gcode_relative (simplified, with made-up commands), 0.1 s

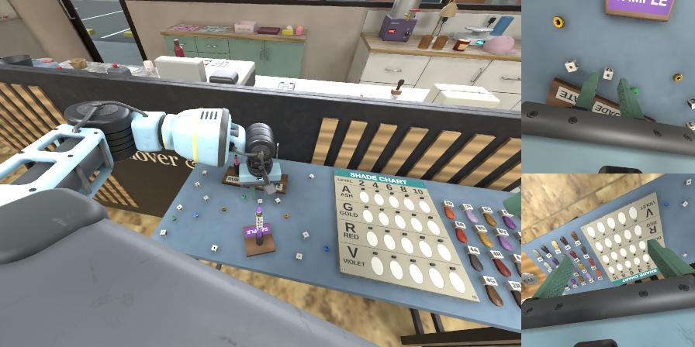R 399 -280 1180, 0 0 -100, 0 100 0, 110. L 479 170 894, 0 0 -100, -44 90 0, 31. Base. Head 22 47. Camera 146 30 1386, 63 26 -73, 38 -92 0

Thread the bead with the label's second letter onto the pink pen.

T2 G91 G1 X-0.2 Y0.3 Z-8.6 A0.0 B0.0 C0.3 S30.6
